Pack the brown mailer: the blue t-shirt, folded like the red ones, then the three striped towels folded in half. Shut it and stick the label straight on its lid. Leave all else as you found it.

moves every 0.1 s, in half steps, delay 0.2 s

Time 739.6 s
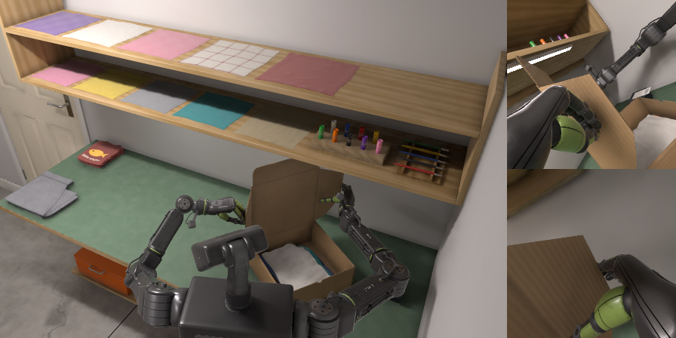C535 R582770598445534576574478563096t515488623i521607624m504606626r488607621l472604602e612758473 L491768550564577505423564494000t514458623i522449625m504449625r487449622l472447610e406786496

R489498483 L502498492500498500500
R495498481501502498500i501497501 L503498495
R498498478 L503498495i499503499
R500498479500502500500i500497501 L504498493501498498500
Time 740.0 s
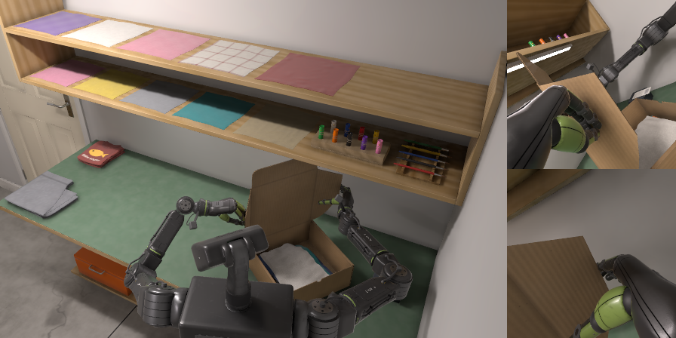C535 R581770595445534577574477563096t515488623i521607624m504606626r488607621l472604602e614758470 L492768549564577506423564493000t514458623i522449625m504449625r487449622l472447610e406787496

R500498479500504500500 L504500493
R500498479i500497501 L501500494
R498498478501504498500 L501500494
R496498479500504500500 L503498495500498500500
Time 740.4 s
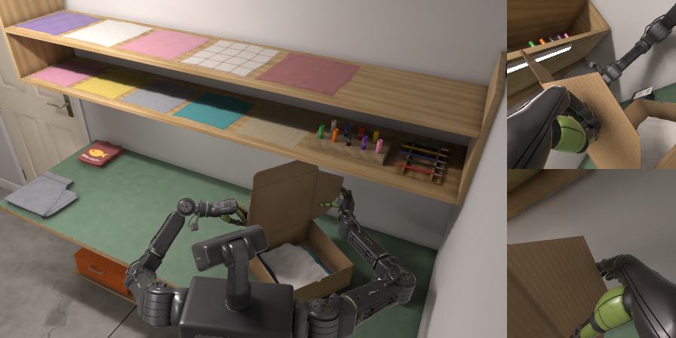C535 R582771591447534578576478561096t515488623i521607624m504606626r488607621l472604602e616759467 L493768548564577507424564493000t514458623i521449625m504449625r487449622l472447610e406787495

R495498481500506500500i501497501 L503498495
R495498481500506500500 L503498495500498500500
R493500480501506498500i501496501 L501500494
R493500480501506498500 L502500492500498500500
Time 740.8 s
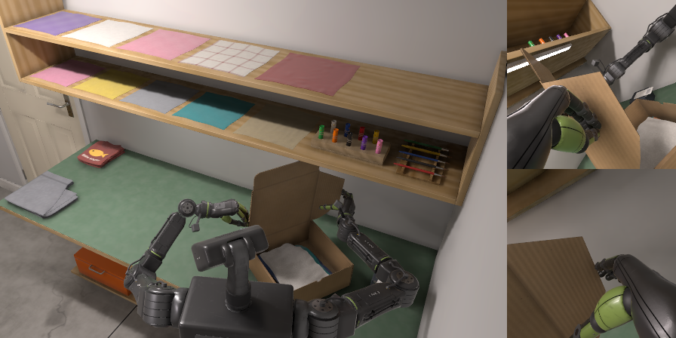C535 R582771588450534580578478558096t515488623i521607624m504606626r488607621l472604602e617760465 L494769548564577507424564492000t514458623i521449625m504449625r487449622l472447610e406788495

R491500479500506500500i500495502 L504498493
R490500481500506500500e501500498 L503498495
R487500482501508498500i500494502 L503498495
R485500482501508498500i500493502 L503500495500498500500
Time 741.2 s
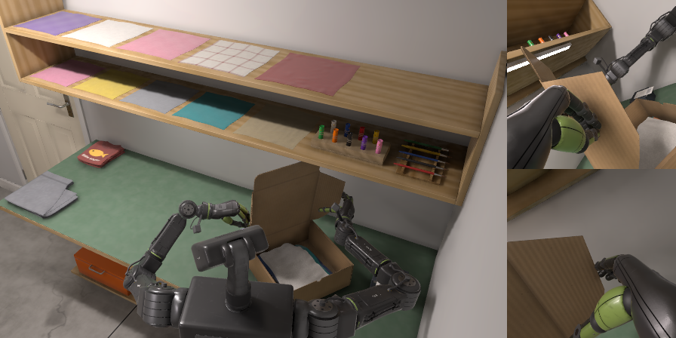C535 R581772584454535582581478554096t515488623i521608623m504606626r488607621l472604602e618760463 L495769547564577508424564491000t514458623i521449625m504449624r487449622l472447610e406788495

R485500482501508498500 L504500493
R485500482501510498500i500494502
R484500484501508498500i500493502 L501500494500498500500
R487498486501506498500i500492502 L503500495
